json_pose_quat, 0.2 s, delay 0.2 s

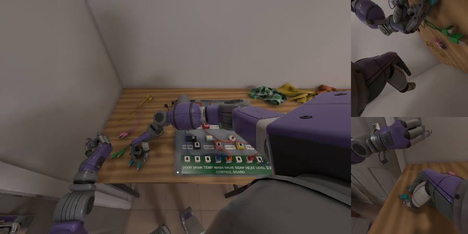R 350 19 866, -59 35 -73, 51 86 0, 12, tips 15 27 124, 15 66 125, 6 43 74, -10 40 66. L 457 137 1000, 98 21 4, -21 98 -5, 12, tips 15 -27 124, 15 -66 125, 6 -43 74, -10 -40 66. Base. Head -28 50. Camera 96 -36 1409, 57 -30 -76, -47 -88 0
{"right": {"position": [0.350, 0.019, 0.866], "rotation": [0.353, -0.246, -0.897, -0.097], "gripper": 0.012, "thumb": [0.015, 0.027, 0.124], "index": [0.015, 0.066, 0.125], "middle": [0.006, 0.043, 0.074], "ring": [-0.010, 0.040, 0.066]}, "left": {"position": [0.457, 0.137, 1.000], "rotation": [0.719, -0.093, 0.686, 0.059], "gripper": 0.012, "thumb": [0.015, -0.027, 0.124], "index": [0.015, -0.066, 0.125], "middle": [0.006, -0.043, 0.074], "ring": [-0.010, -0.040, 0.066]}, "base": [0.000, 0.000, 0.000], "head": [-0.488, 0.871]}

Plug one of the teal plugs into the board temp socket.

{"right": {"position": [0.340, 0.025, 0.853], "rotation": [0.353, -0.251, -0.896, -0.099], "gripper": 0.007, "thumb": [0.015, 0.031, 0.124], "index": [0.015, 0.063, 0.125]}, "left": {"index": [0.015, -0.066, 0.126]}}
